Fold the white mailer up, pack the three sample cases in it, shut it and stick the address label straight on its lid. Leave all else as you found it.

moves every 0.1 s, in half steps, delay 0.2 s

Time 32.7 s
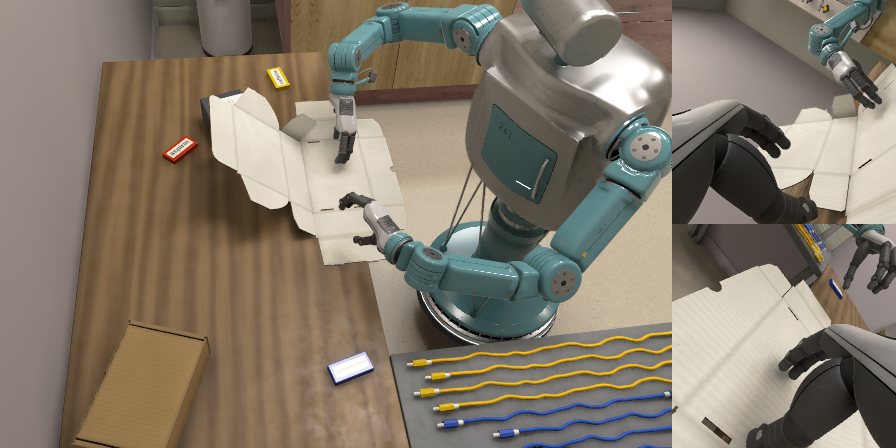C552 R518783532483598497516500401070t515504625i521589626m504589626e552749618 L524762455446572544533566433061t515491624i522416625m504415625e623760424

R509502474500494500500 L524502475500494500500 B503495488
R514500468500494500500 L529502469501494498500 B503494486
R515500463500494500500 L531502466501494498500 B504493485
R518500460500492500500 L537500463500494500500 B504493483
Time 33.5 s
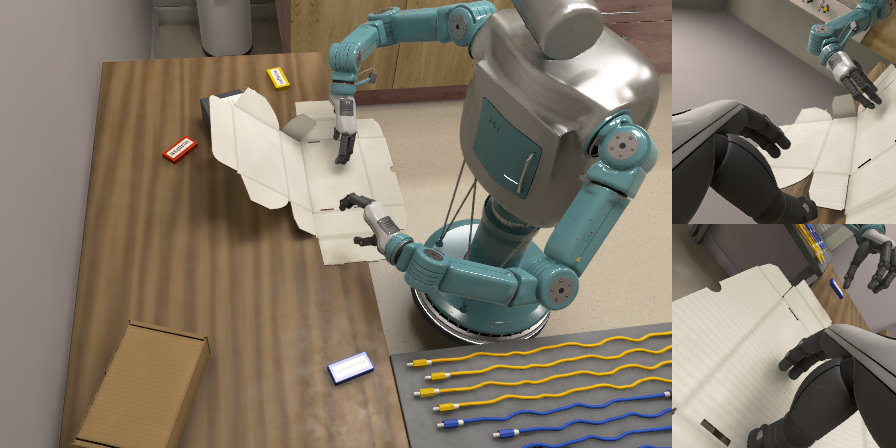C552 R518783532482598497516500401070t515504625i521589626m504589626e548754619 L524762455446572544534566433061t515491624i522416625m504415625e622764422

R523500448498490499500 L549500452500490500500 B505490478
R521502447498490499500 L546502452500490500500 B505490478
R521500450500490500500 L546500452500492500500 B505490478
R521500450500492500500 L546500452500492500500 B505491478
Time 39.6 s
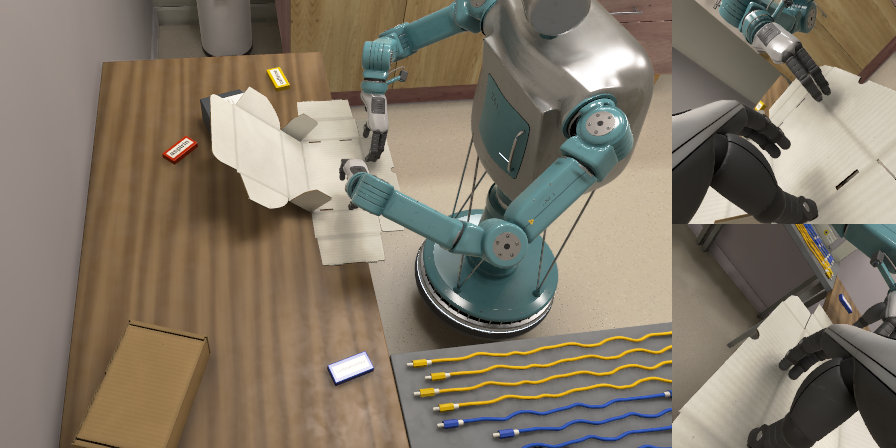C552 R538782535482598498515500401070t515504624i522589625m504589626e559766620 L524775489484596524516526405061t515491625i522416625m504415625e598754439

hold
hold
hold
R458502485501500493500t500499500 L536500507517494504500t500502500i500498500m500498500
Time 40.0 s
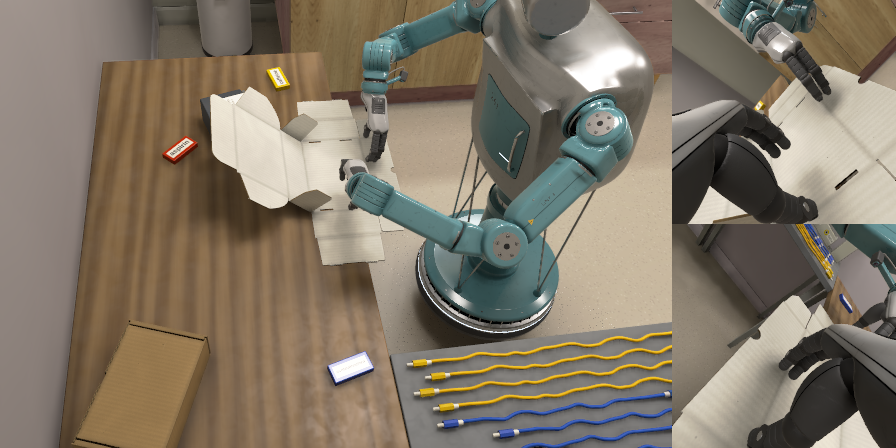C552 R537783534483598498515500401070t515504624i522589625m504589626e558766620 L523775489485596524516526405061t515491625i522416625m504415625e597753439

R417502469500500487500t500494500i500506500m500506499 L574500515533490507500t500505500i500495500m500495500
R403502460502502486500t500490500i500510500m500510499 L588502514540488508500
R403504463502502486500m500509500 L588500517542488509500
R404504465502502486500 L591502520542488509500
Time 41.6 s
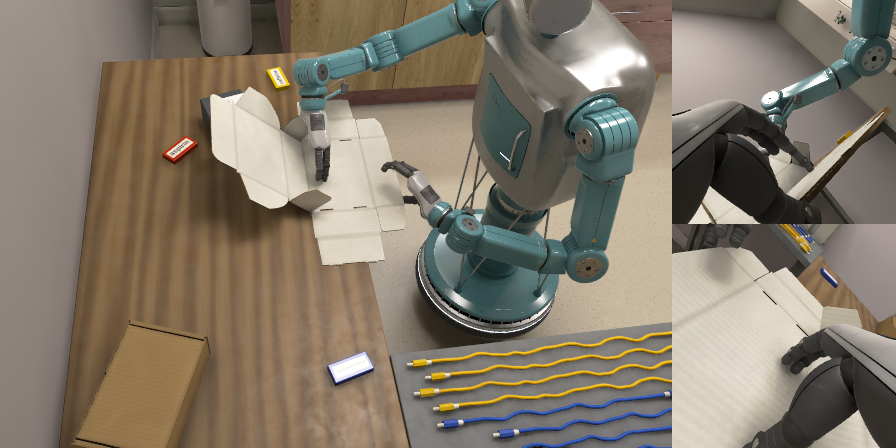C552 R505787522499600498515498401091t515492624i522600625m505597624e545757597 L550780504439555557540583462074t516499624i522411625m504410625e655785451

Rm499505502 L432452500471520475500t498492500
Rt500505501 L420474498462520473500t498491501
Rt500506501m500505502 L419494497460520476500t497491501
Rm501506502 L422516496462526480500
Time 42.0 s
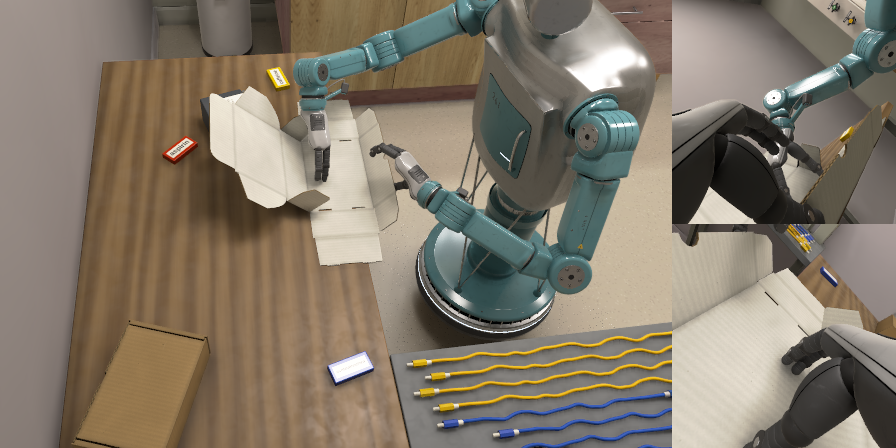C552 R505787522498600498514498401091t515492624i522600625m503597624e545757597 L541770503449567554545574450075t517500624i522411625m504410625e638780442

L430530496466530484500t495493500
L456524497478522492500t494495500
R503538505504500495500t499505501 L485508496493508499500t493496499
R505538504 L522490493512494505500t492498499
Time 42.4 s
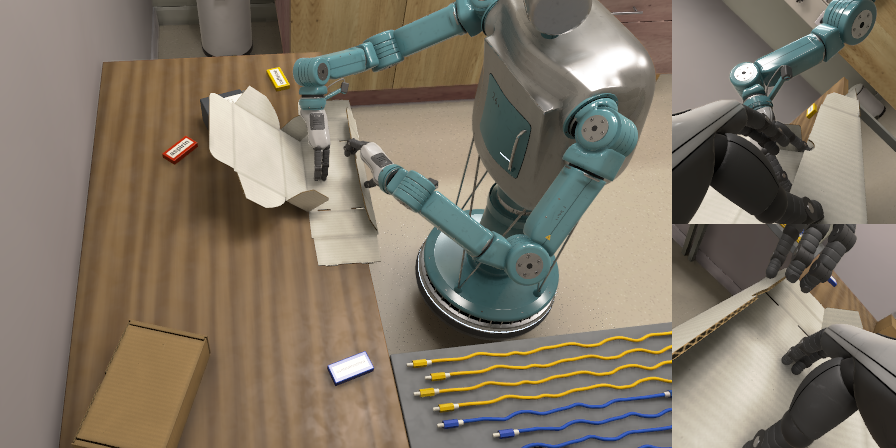C552 R505786522498600497514498401090t515494624i522600625m503599625e545757597 L526773503470587539542549423068t519493625i522411625m504410625e609767440

Rm501506501 L549476486523486509500
L562484476525492508500t495502500
L561500468523502504500t496503500
Rt499506501 L552512460517508501500t498504500e567516489
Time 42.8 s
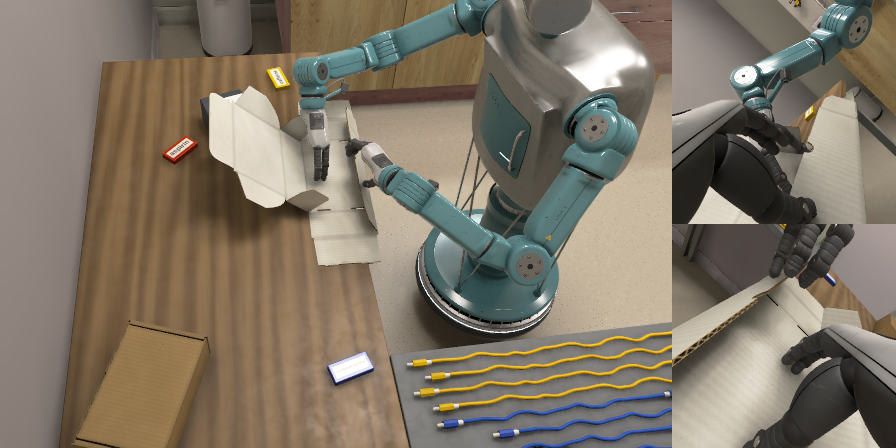C552 R505786522499600497513498401090t515494624i522600625m504599626e545757597 L533769502464582545543557430065t513490624i522411625m504410625e621771437

L544518451513510500500t500504500
L540524440508512499500t502503500
Rm501507500 L533524436504514501500t504502500
L518514457
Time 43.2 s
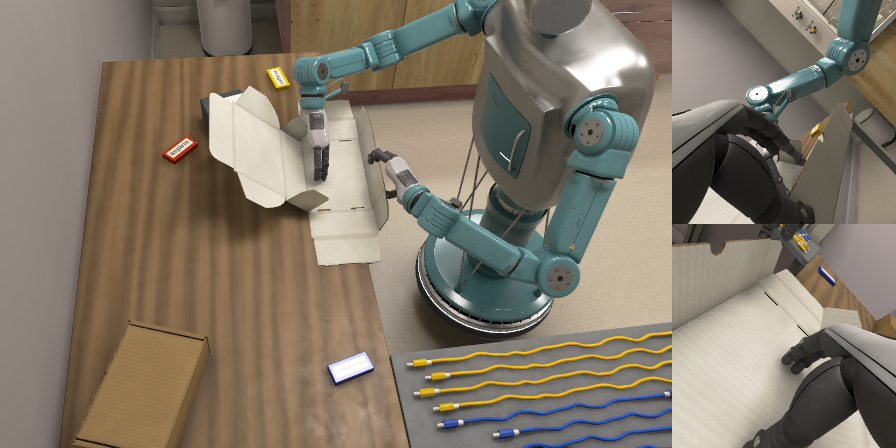C552 R505786522499600497513498401090t515494624i522600625m504599626e545757597 L543770494465576555539565435069t511494624i522411625m504410625e631773435

Rm502507500
hold
hold
Rt499506502
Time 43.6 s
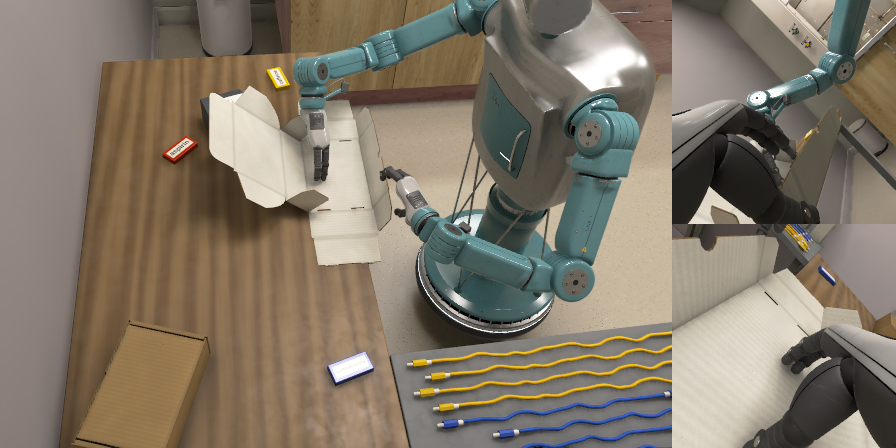C552 R505787522499600498513498401090t515494624i522600625m504599625e545757597 L548773486468574559535567435070t514496624i522411625m504410625e636773433

hold
L494506498
Rt499504501m501505501
Rt500503501i499497501m500499501 L496504499
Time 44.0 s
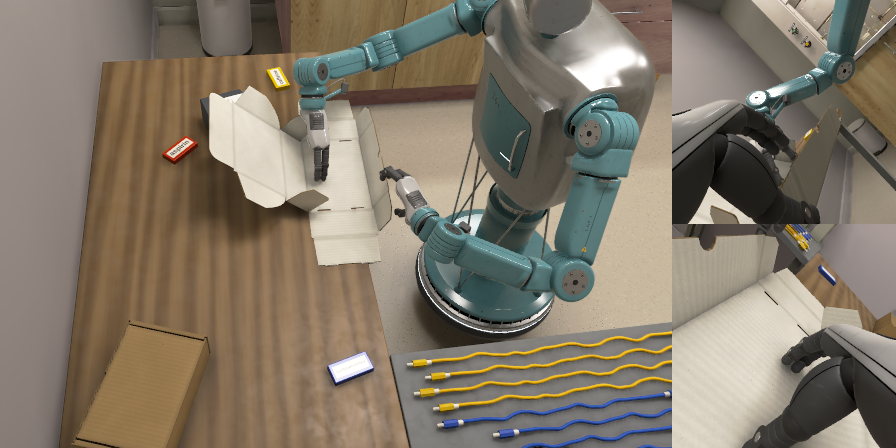C552 R505787522499600498513498401090t515494625i522600625m505600625e545757597 L548773486468574559535567434070t515496624i522411625m504410625e636773433

Rt500508502i499493502m500496501
Rt500513502i499490502m500494501
L496502499
L474494494503506500500
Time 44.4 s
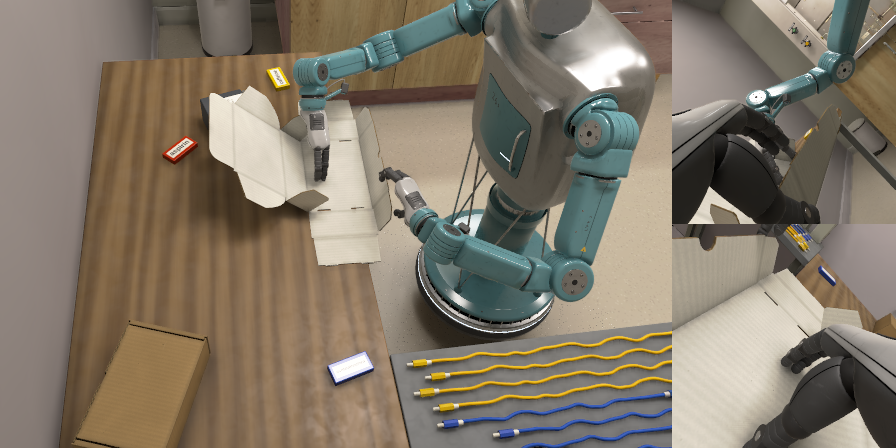C552 R505787522499600497513498401089t515493625i521596626m504599625e545757597 L548774486468574559535567434070t515496624i522411625m504410625e636773433

L442482488506516502500
L426478500504526501500
Rt501512503i500495501m501496501 L428482520500532500500
Rt501511502i500496500 L441492545494534498500
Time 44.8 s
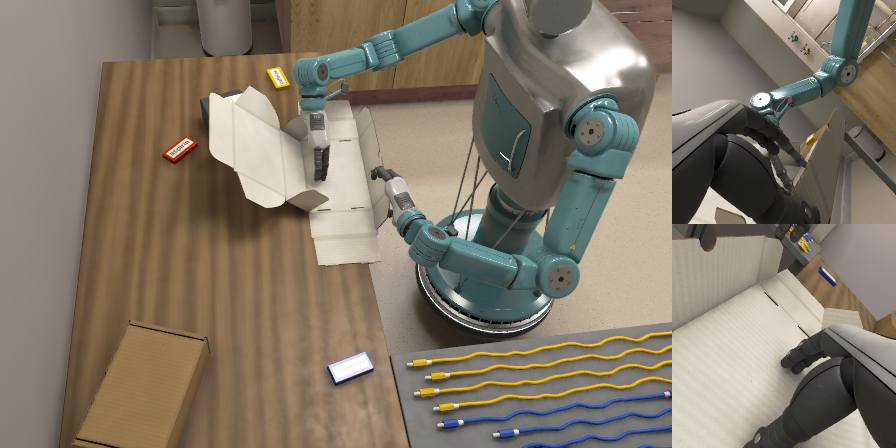C552 R505787522499600498513498401089t515493625i520596626m504599625e545757597 L540771484472572563529569434071t515496624i522411625m504410625e628772434

Rm501497501 L457506563487534497500
Rt500511502i500495501m501496501 L477518567484530497500t500497501
Rt500510502i500496501 L495526564486524498500
Rt500509502m500497501 L509530557486518498500
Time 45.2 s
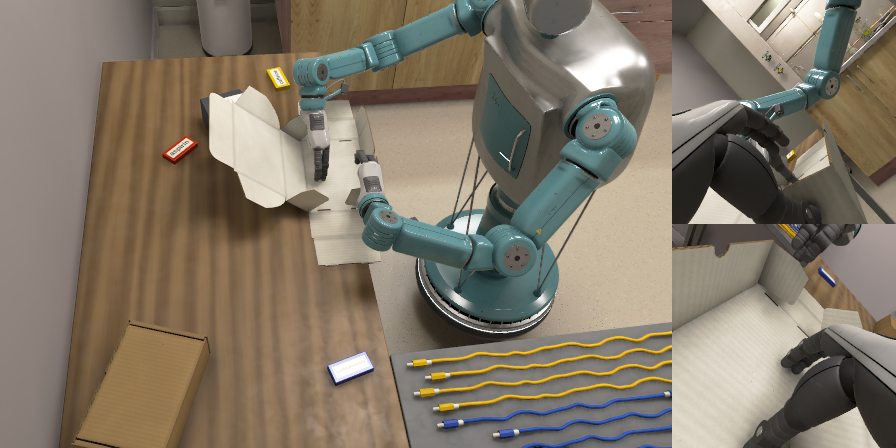C552 R505787522499600497514497401088t515494624i521596626m504598625e545757597 L530770495490576564512564424072t515497624i522411625m504410625e605764441

L518530550487514500500
Rt501511503 L517522533493510499500t500498500
Rt501510502
Rt501508502i501498500m501498501 L487494481501492498500t500499500
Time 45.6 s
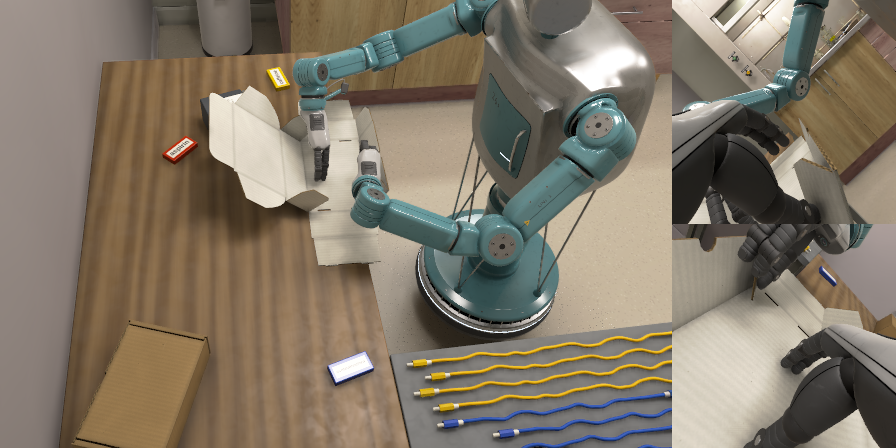C552 R505787522499600498514498401089t514493624i520596626m503599625e545757596 L534776507499583556501556417070t515495625i522411625m504410625e599763448

L470480451506480500500
L473476433507468501500
L486480427507462501500t500501500
L504490424506460505500e572520449
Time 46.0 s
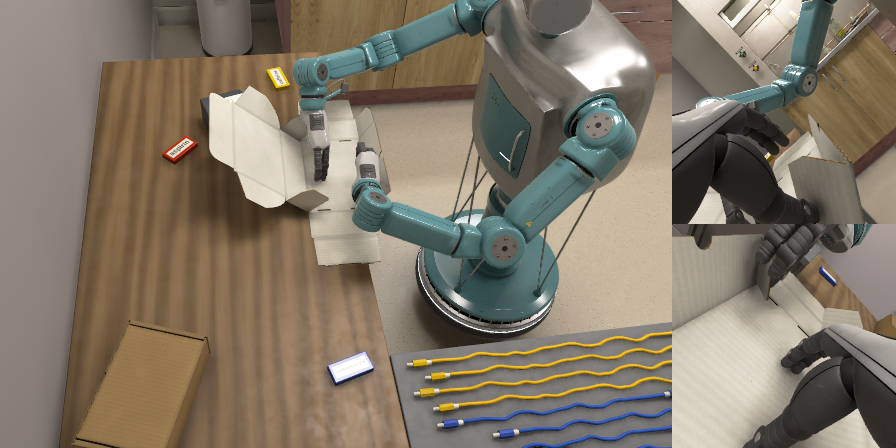C552 R505787522499600498514498401089t515494625i521596626m504599625e545757597 L530773499491581558512558420069t515494625i522411625m504410625e602763444

L519498422505462510500
R502534507 L539506423502468513500
R502528507 L552514429500474518500
R500518506503502497500 L569522443498476524500
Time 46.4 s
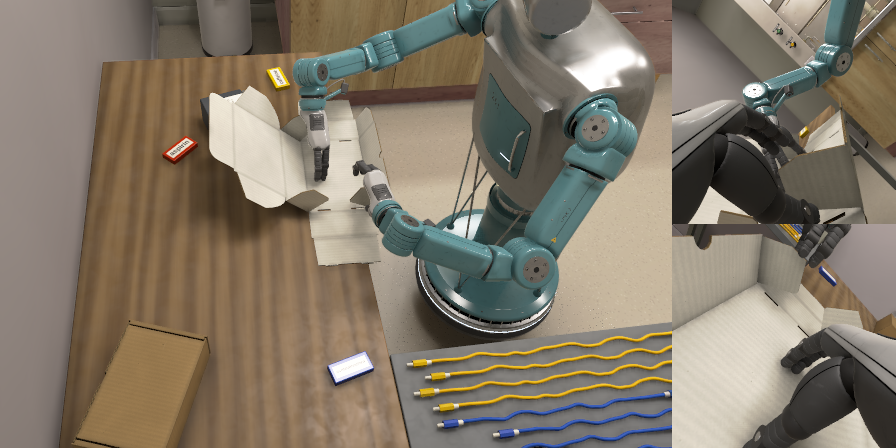C552 R505787522499600498514498401088t515494625i521596626m504599625e545757597 L534771482470578555529563428070t515495625i522411625m504410625e620768433

R499504504503504497500 L585528459494476529500
R499500502t500509502i500497501m500496501 L566520478495484522500
Rt500508501 L528510492
hold
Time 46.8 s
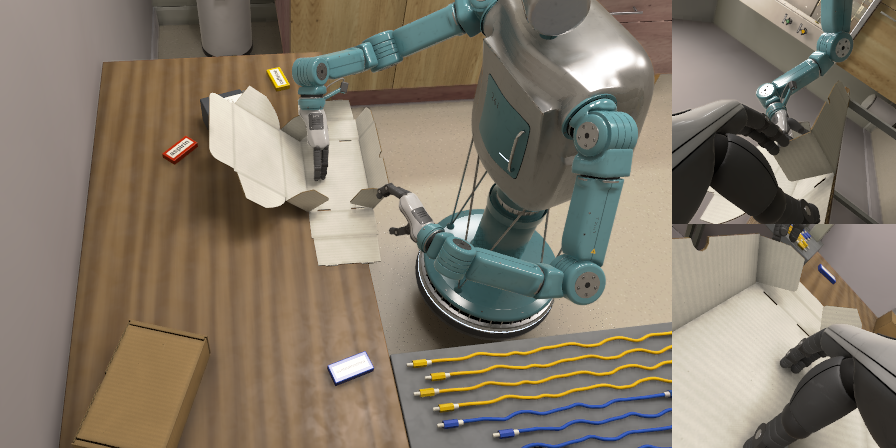C552 R505786522500600499512499401082t515499626i521594626m504597626e545757597 L548775472448572546529566430070t515495625i522411625m504410625e646773431

Rt500493498i500506499m500503500
Rt500491497m500504499 L500502500
Rt500490497
Rt500495498i500502499
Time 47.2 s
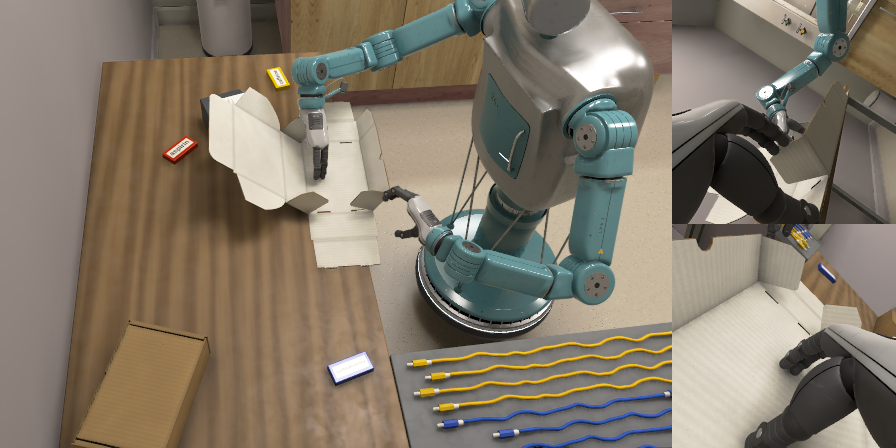C552 R505786522500600499512499401085t515497625i521597626m504598625e545757596 L549776472448571546528566430070t515495625i522411625m504410625e647773431

Rt500499500
R500504497t500502501 L500500500
R501514493
R501516493m500500501
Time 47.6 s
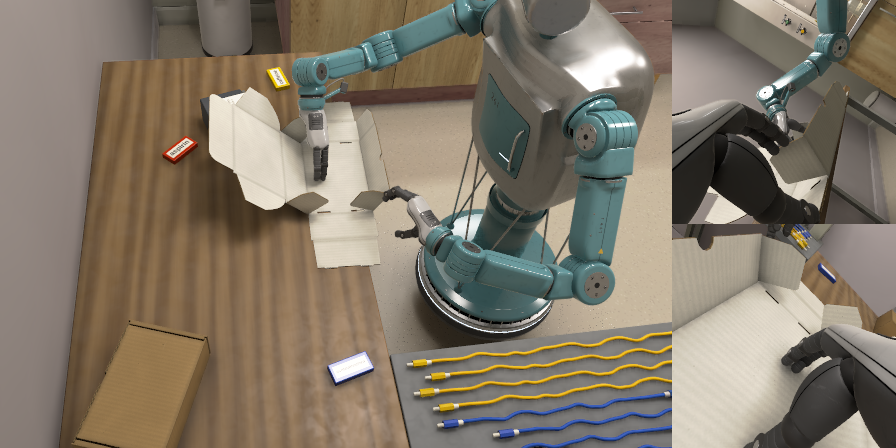C552 R505786522500600499512499401092t515493624i521599625m504600625e545757596 L549775472448572546529566430070t515495625i522411625m504410625e647773431

R500500500500500500500m499501501 L500500500
R499500502t501503501
hold
hold
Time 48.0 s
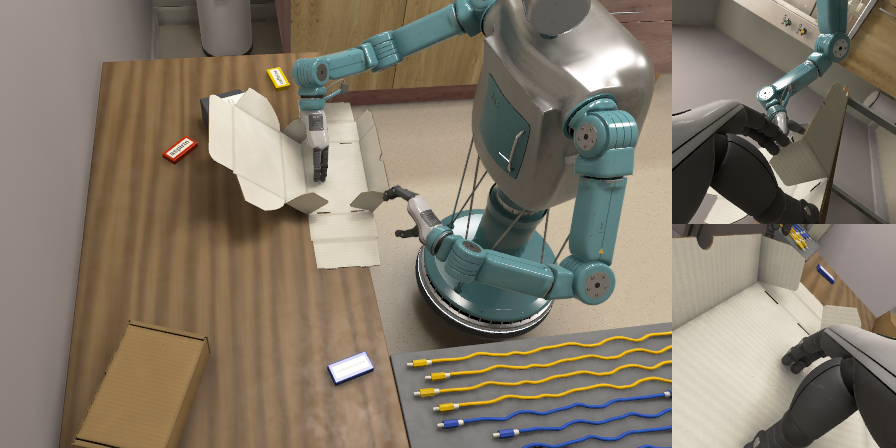C552 R504786521500600498512498401091t515493624i521599625m504600625e545757596 L549775472448572546529566430070t515495625i522411625m504410625e647772431

Rt500502500
hold
R500506500t500502500m500499500
R501516498501502498500
R503522497503502500500
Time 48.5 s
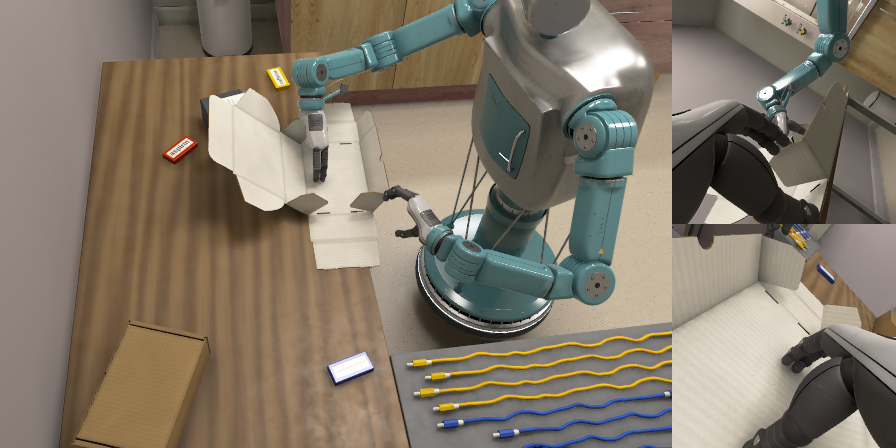C552 R504786521500600498512498401090t515494624i521599625m504601625e545757596 L549775472448572546529566430070t515495625i522411625m504410625e647772431

Rm501499501
R500520503
R499520510503496497500t501504501
R497520516503492497500t500505501
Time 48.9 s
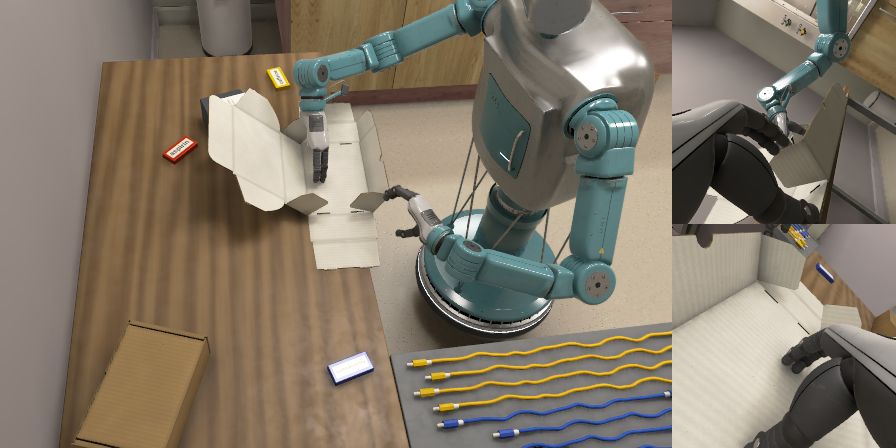C552 R504787521499600498511498401092t515492624i521599625m504599624e545757596 L549775472448572546528566430070t515495625i522411625m504410625e647772431

R493522520504490498500t500504501
R493522520503492500500
Rm501496501
R497518510t497499500m501495501
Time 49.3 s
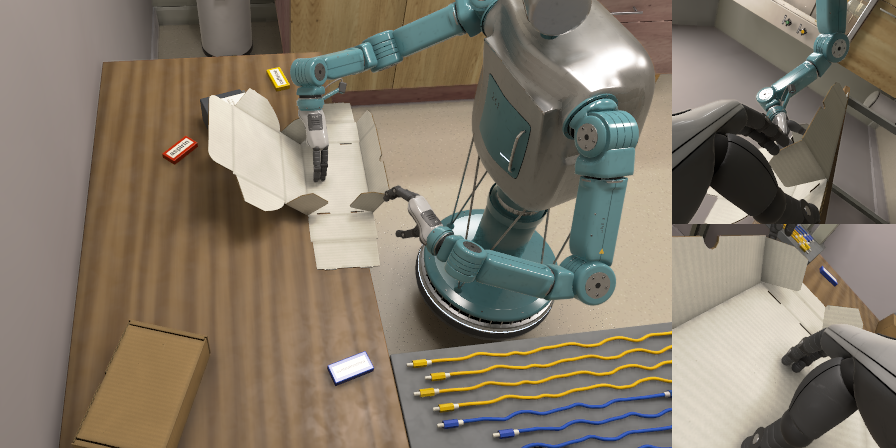C552 R504786522500600499515499401089t517497625i521599625m504602625e544756596 L549775472448571546529566430070t515495625i522411625m504410625e647772431

R499508507t496498500m500494501
R500502506501500498500m500493501
Rt496498499m500493501
hold
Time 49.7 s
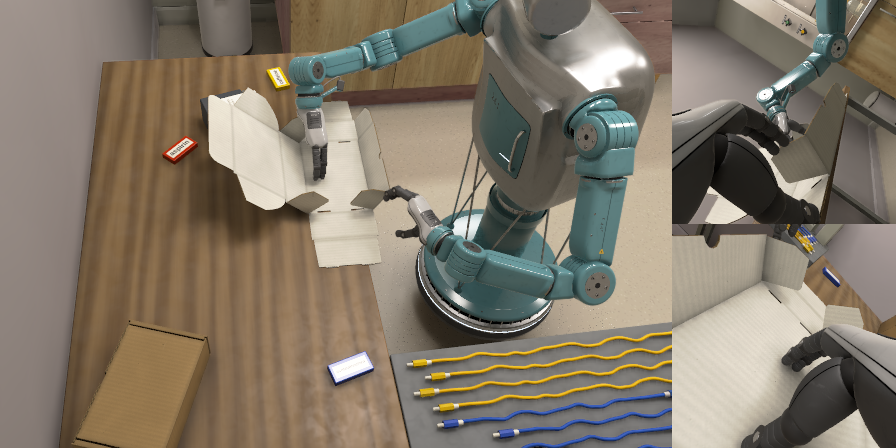C552 R503786524500600499517499401089t516496625i521599625m504601625e544756597 L549775472448572546529566430070t515495625i522411625m504410625e647773431

Rt500499500
Rt502499500
R512496505502502501500t502504500i500496500m500495500
R548480515500504506500t501510500i500490500m500491500
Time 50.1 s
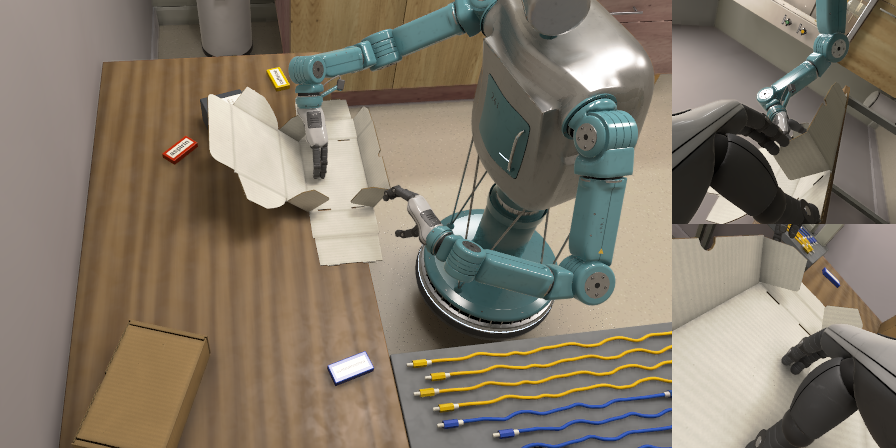C552 R504786524500600499517499401089t513494624i521599625m504598626e544756597 L549775472448572546529566430070t515495625i522411625m504410625e647772431

R569466533499504510500t501511500i500488500m500489500
R541476569t500510500i500490500m500495500 L500500500
R500490592502502501500t500503500i500495500m500495500
R475496581507500501500t500503500i500497500
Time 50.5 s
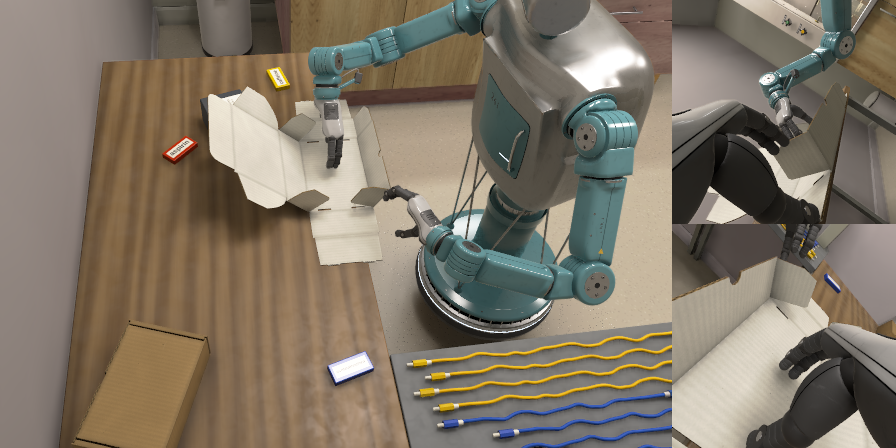C552 R514781532495600499514500401067t515505625i521587625m504587626e548759609 L549775472448571546528566430070t515495625i522411625m504410625e647772431

R463490553512500502500t500501500m500499500
R452484517515502504500t500510500i500493500m500497499
R444482495518502507500t500501500i500499500m500499500
R443482483520500507500t500505500i500496500m500497500
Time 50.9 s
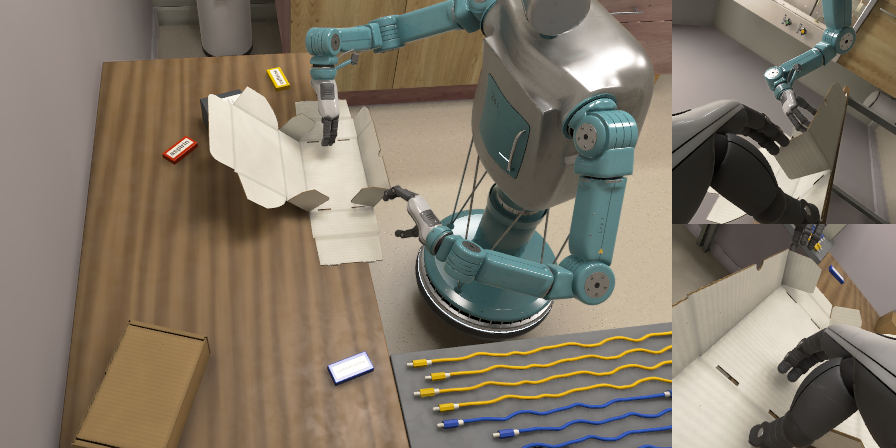C552 R508780544493600505513506401062t515508625i521584625m504585626e548757615 L549775472448572546529566430070t515495625i522411625m504410625e647772431

R450482484519500506500t500497500i500503500m500501500
R472490492
R491496498m500501500
hold
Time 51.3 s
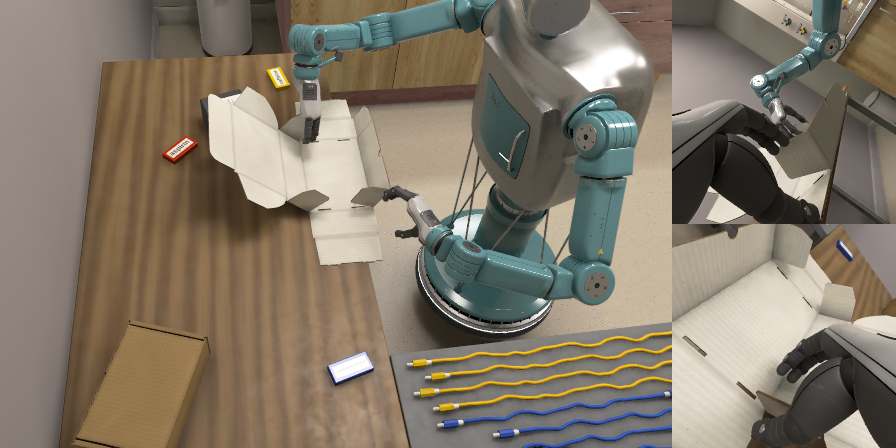C552 R497776542490598518513519403057t515511625i521582625m504584625e541749605 L549775472448572546529566430070t515495625i522411625m504410625e647772431

hold
R500502500t501509500i500490500m500511500
Rt503524500i501490502m500521500
Rt503529498i501480497m500521499
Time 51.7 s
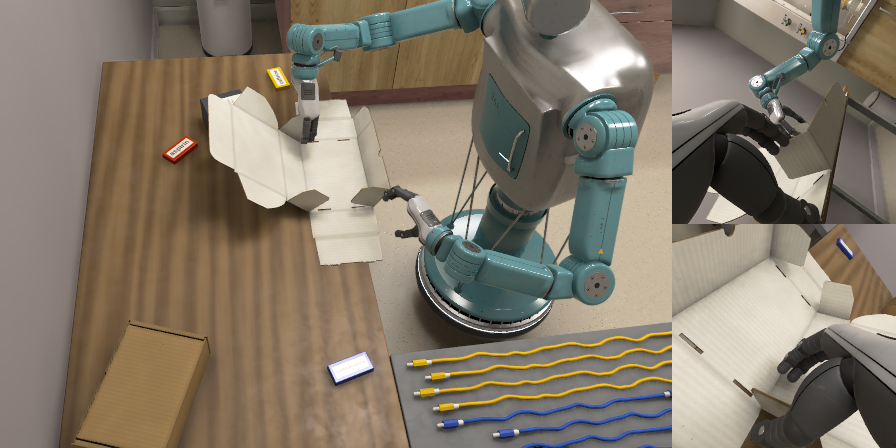C552 R496776542489598518512519403059t515510625i521584625m504585625e540748604 L549775472448572546529566430070t515495625i522411625m504410625e647772431

Rt503528496i500480496m500521497
Rt503524494i499480494m500521494
Ri499481493m500518495
Rt502512496i499482491m500513496
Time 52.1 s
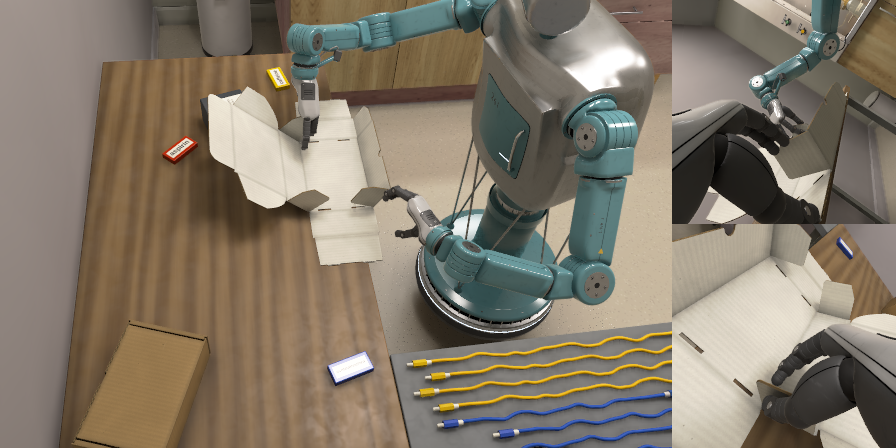C552 R496776542489598518512519403031t518539623i522561623m504610624e540748604 L549775472448572546529566430070t515495625i522411625m504410625e647772431

Rt502517493i498482491m500509498
Rt502525488i497483490m500507498
Ri497484491m500506498
hold
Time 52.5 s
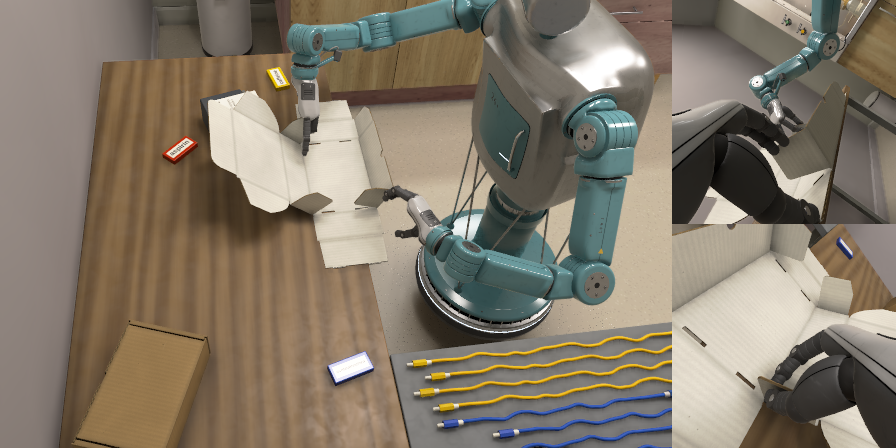C552 R496776542489598518512519403033t518543623i520556621m504628619e540748604 L549775472448572546529566430070t515495625i522411625m504410625e647772431

hold
R520512504i492484491
R537526505
R536542507t506521489m498501500
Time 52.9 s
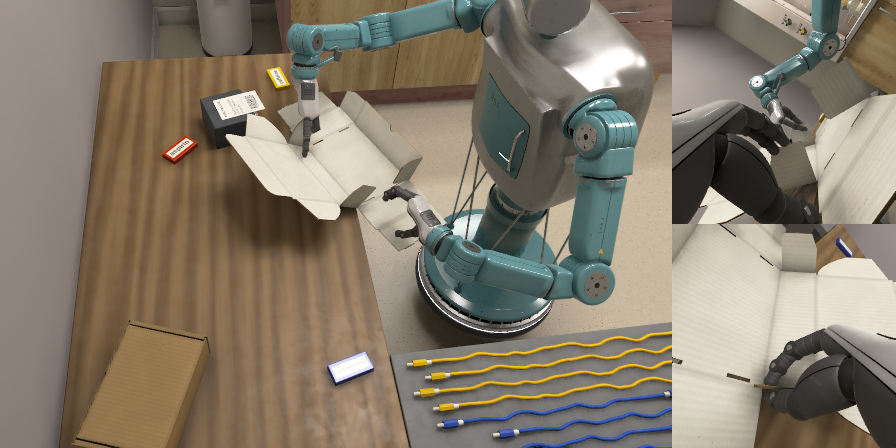C552 R496776542489598517512519403032t518546622i528554620m505633618e540748604 L549775472448572546529566430070t515495625i522411625m504410625e647772431

R525554505t509521489m498502500
R516566506m497504499
R512578508m495506498
R494504498500500500500m490508496
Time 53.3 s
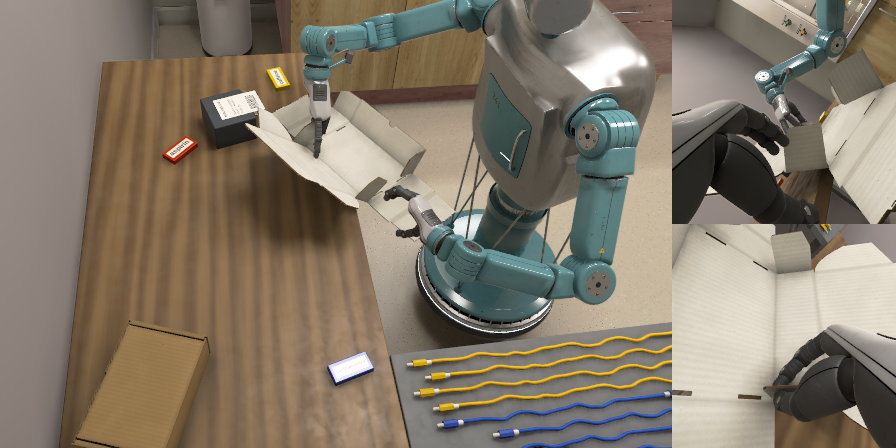C552 R503778542487598512513514402031t510548621i519557621m508631619e544753610 L549775472448571546528566430070t515495625i522411625m504410625e647772431

Rt509521489m494502498
L503496500
hold
hold
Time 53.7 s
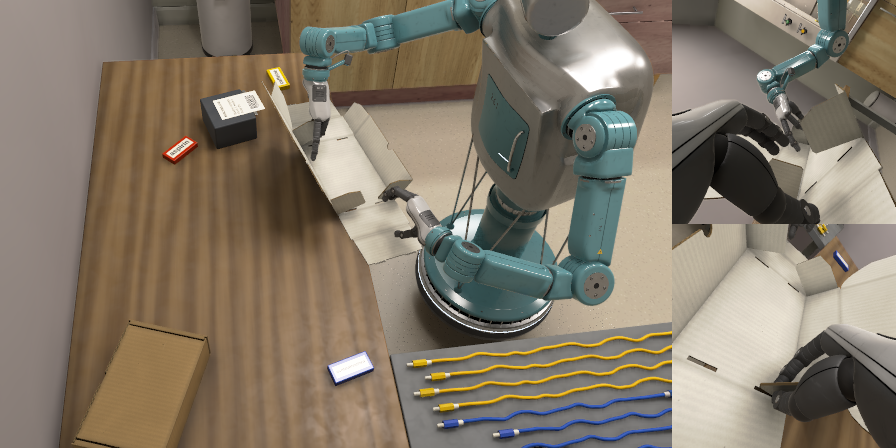C552 R503778541487599511513513402035t512547622i519557621m499637616e544753610 L549775472448572546528566430070t515495625i522411625m504410625e647773431

R500502500
R499502504503506500500
R498504509504512498500
R498504509504514498500
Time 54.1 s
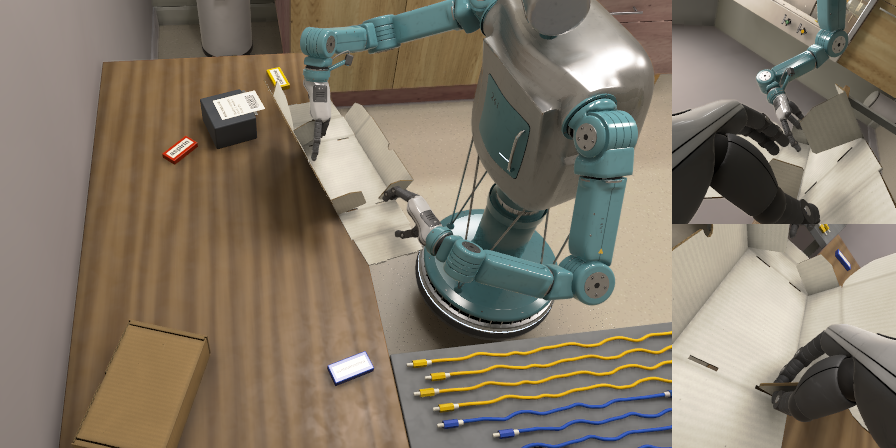C552 R503778542487598512512514402035t512547622i519557621m499637615e544753610 L549775472448572546529566430070t515495625i522411625m504410625e647773431

R498502509503514500500
R498502509503512500500
R497504510504512498500
R496504507504514498500m506495503
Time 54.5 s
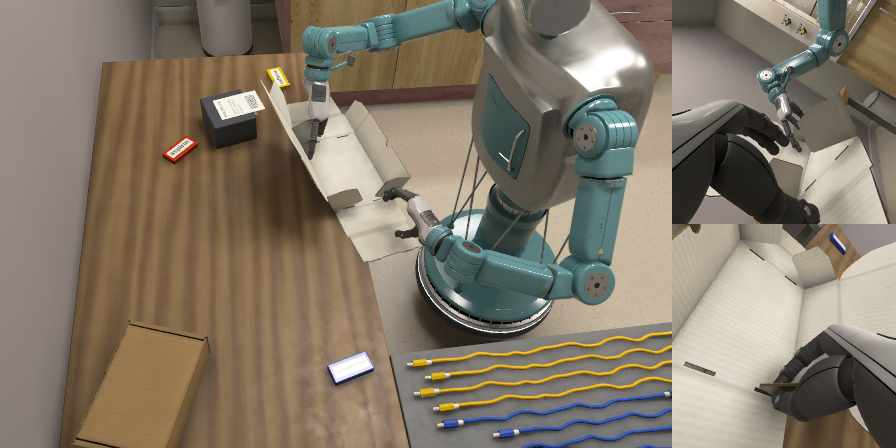C552 R502779544490598515503516401035t512547622i519557621m499637616e545753611 L549775472448572546529566430070t515495625i522411625m504410625e647773431

R496502507503514500500m510492504
R498502509503514500500m513490504
R499504507503514500500m503497501
R499506504503508500500m497503499
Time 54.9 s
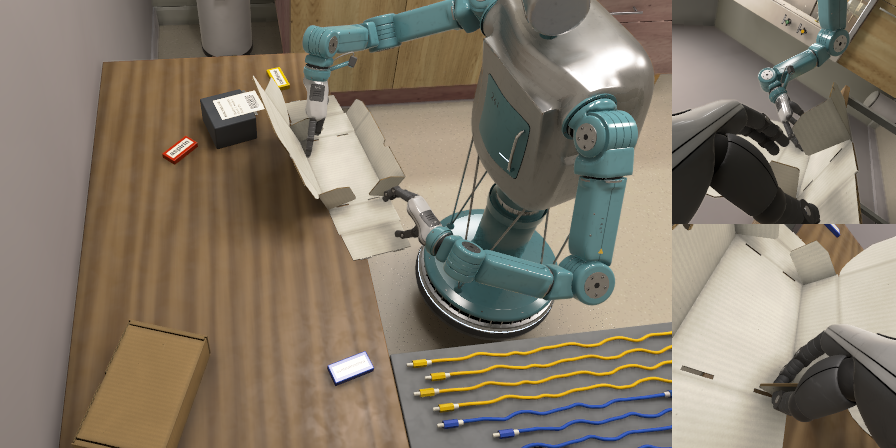C552 R502780546493598519492518402031t512547622i519557621m509629619e545753612 L549775472448572546529566430070t515495625i522411625m504410625e647773431

R500506503m494505498
R502508501
R500510500m496503499
Rm494504498
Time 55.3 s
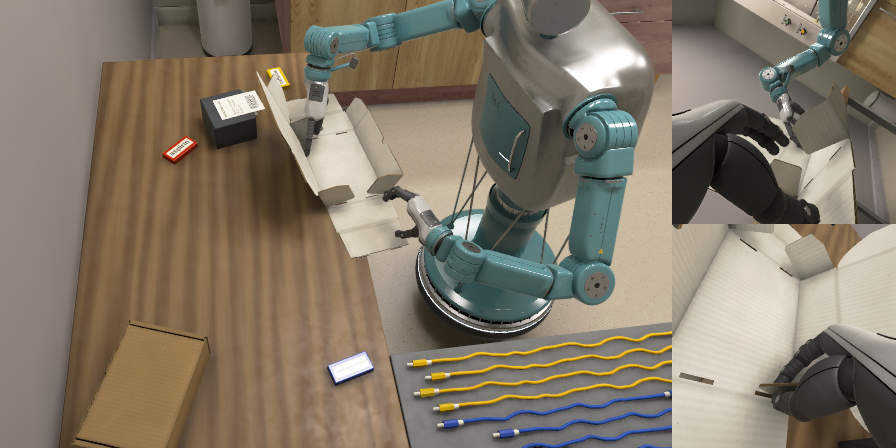C552 R502780546494598520488519403033t512547622i519557621m507631618e546754613 L549775472448572546529566430070t515495625i522411625m504410625e647773431

Rm492505497
Rm491505496
Rm492504496
Rm496503497
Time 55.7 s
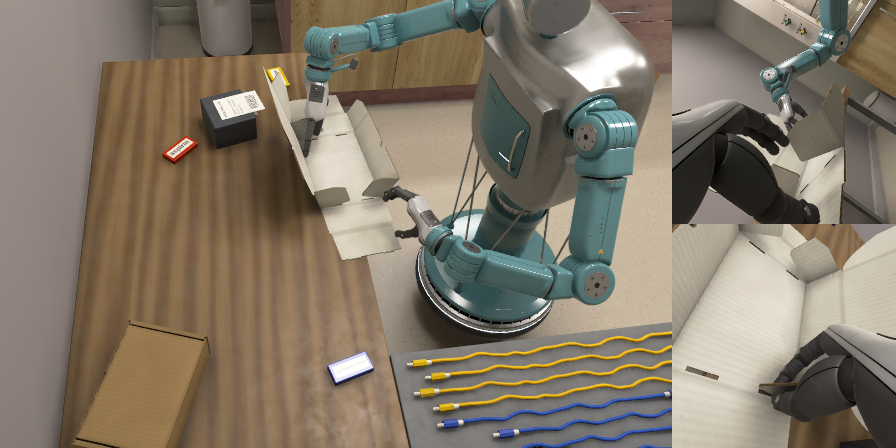C552 R502781546494598520488519402034t512547622i519557621m501634617e546754613 L549775472448572546529566430070t515495625i522411625m504410625e647773431

R500502500503502500500
R500502500502508501500
R501502498500512500500
R501502498500512500500
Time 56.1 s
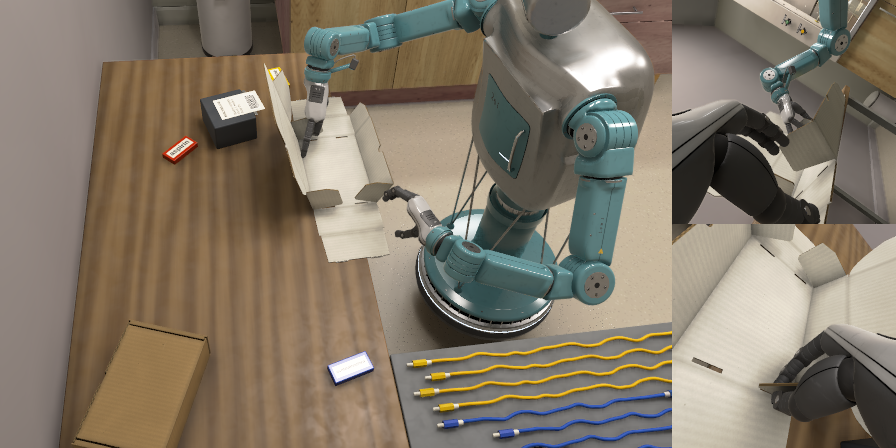C552 R502781546494598520487520403035t513546622i518557621m499636615e546754612 L549775472448572546529566430070t515495625i522411625m504410625e647773431

R500502497500512500500
R500502497501514498500
R501502498501512498500
R500502500
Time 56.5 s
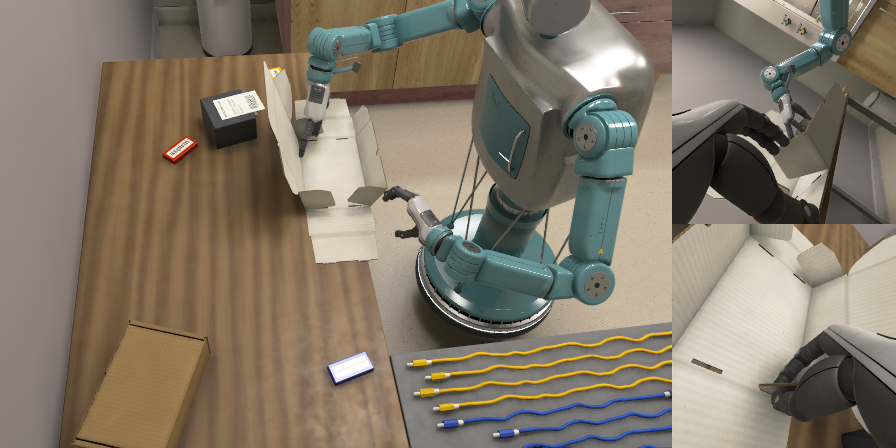C552 R502781546497598520477519404035t513546622i518557621m499636615e546755613 L549775472448572546529566430070t515495625i522411625m504410625e647773431

R500502500502498501500
R500502500502486501500
R500504500500478500500m508496504
R500504500501474498500m507496504
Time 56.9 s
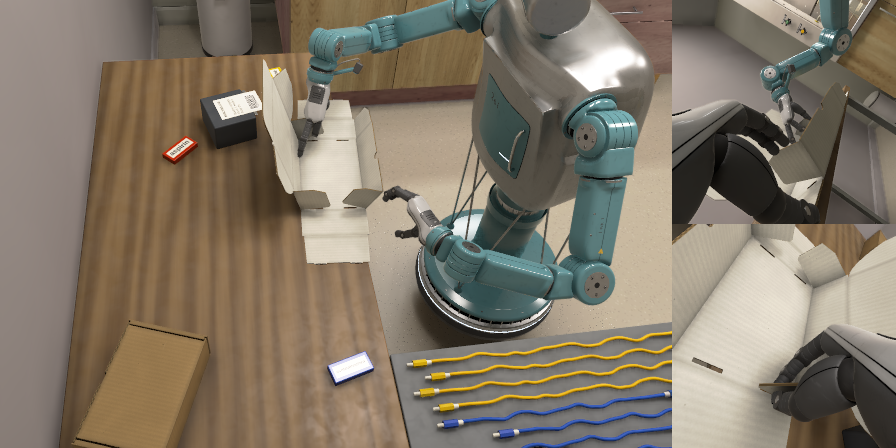C552 R502781546496598521477519404035t513546622i519557621m498637615e546755613 L549775472448572546529566430070t515495625i522411625m504410625e647773431

R501504498501472498500m505497503
R501506496500472500500
R500504497500474500500
R500504497500474500500
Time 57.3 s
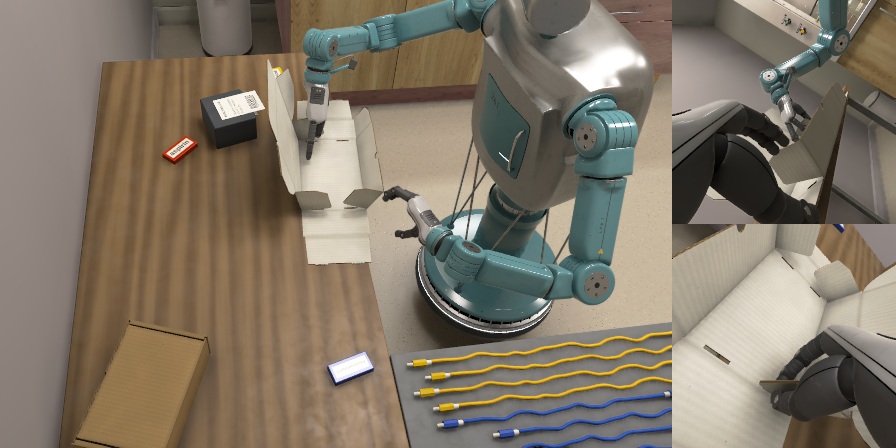C552 R502782546493598520496519402034t513546622i518557621m504633618e545754612 L549775472448572546529566430070t515495625i522411625m504410625e647773431

R501504498500478500500
R500504500500488500500
R500502500
hold
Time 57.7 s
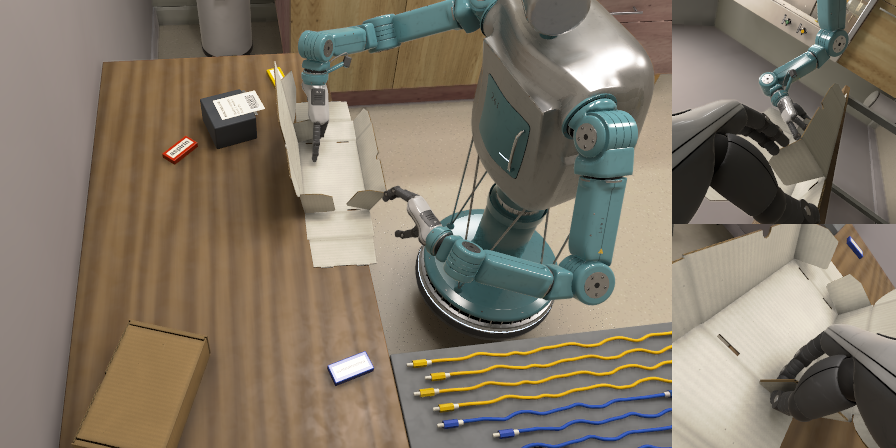C552 R502782545489598518513519403034t514546622i518557621m504634618e544753611 L549775472448572546529566430070t515495625i522411625m504410625e647773431

hold
R501506508503502500500
R501512514503504500500
R503516515500506500500
R502518513
